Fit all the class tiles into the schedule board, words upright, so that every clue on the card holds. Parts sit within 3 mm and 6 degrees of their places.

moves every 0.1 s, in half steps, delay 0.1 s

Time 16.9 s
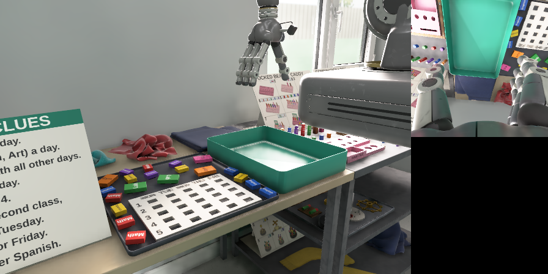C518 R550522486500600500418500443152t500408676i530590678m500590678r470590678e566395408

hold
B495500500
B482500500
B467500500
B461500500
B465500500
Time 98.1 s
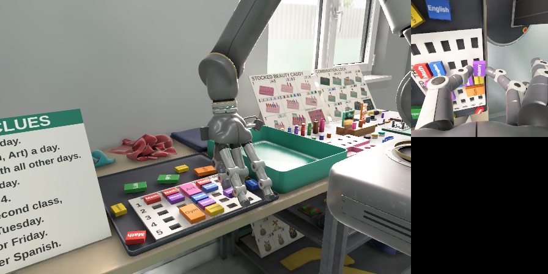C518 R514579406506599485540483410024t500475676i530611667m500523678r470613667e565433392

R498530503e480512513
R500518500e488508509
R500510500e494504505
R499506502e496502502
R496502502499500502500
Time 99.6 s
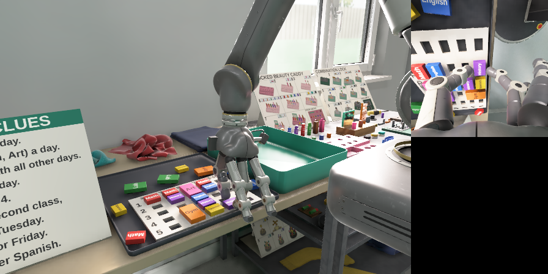C518 R514586407494599489544493411030t500472676i530617663m500526678r470616664e566434393

R502486501i500504496r500506495
R505472506t500495500m500505500
R522472534502506497500t500494500i500503497m500506500
R543480565505514494500
R558490589506518492500
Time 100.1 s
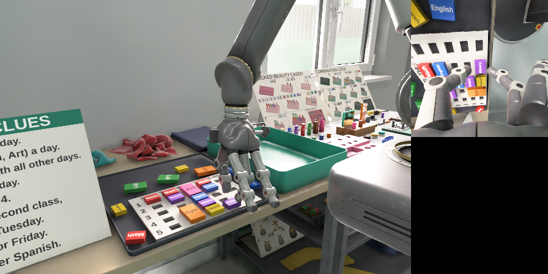C518 R516581410495599491543494410037t500469676i530620661m500529678r470624657e570432391

R565500600506518492500
R556504585506516492500i500505496
R541506561505512494500
R520504533504508495500i500503497
R507500510
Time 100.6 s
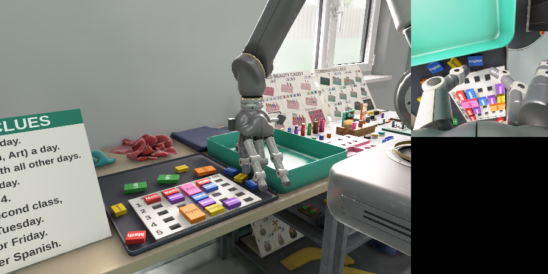C518 R530581432500600495528496404042t500466676i530624657m500531678r470624657e573432395

hold
hold
R500522500501498498500i500499500
R500540500
R498536499
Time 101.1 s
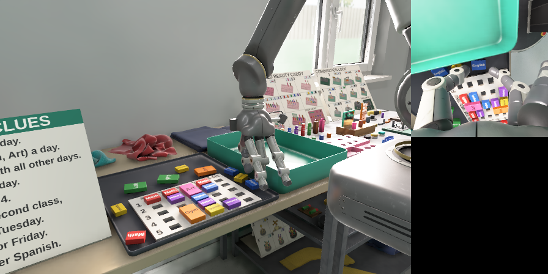C518 R531583434501600496527496404042t500466676i530625657m500532678r470624657e572433397

R500518497t500504500i500501500m500496500
R501508498t500505500
Rm500496500
Rt500505500m500496500
R500500500t500501499i500498501m500497499r500499501
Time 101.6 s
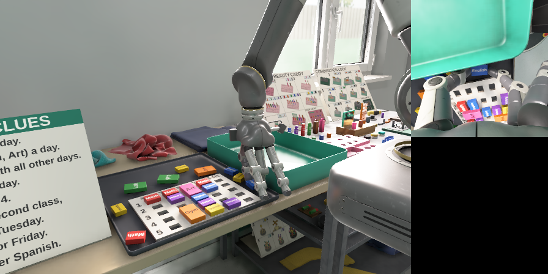C518 R531588434502600496527496404036t500470676i530625656m500529678r470624657e569436400

Rt500502500i500496504m500495499r500495504
Rt500501499i500495504r500493506
R500496500t500503499i500492506m500495499r500493506
R500476500i500493506r500493505
R498454499500502500500i500492506r500496503e515478467
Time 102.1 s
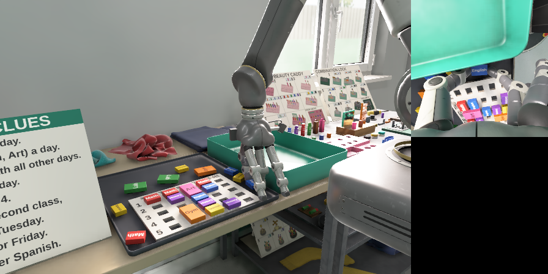C518 R531587434502600496528496404035t500470676i530618663m500528678r470618663e570436400

R492450497499514502500e513480462
R485462494499530502500i500499500r500497502
R476482492497550500500i500499500
R467494487497570500500
R458500483499586502500
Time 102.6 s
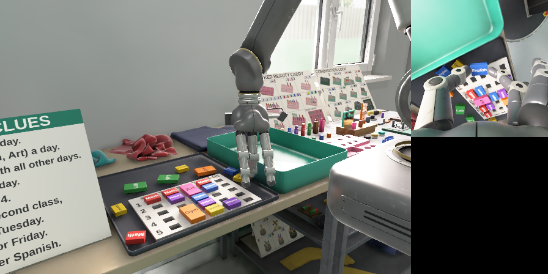C518 R527578432499600495498495400035t500470676i530612667m500528678r470612667e572431392

R453500482499594504500
R456500482499594504500
R458500483499590504500
R459500481500586503500
R459500481500584503500
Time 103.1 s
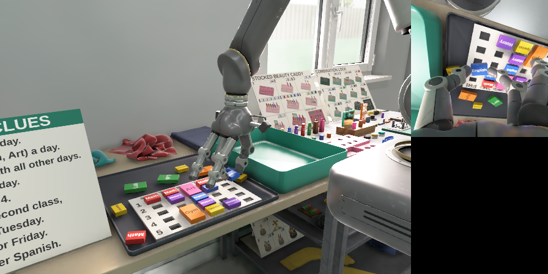C518 R515578427493600498422493438035t500470676i530611667m500528678r470611667e566432388

R461500483502582504500
R462500484502580504500
R462498484503578502500
R461498483503578502500e463506457
R461500483503578502500e458508453
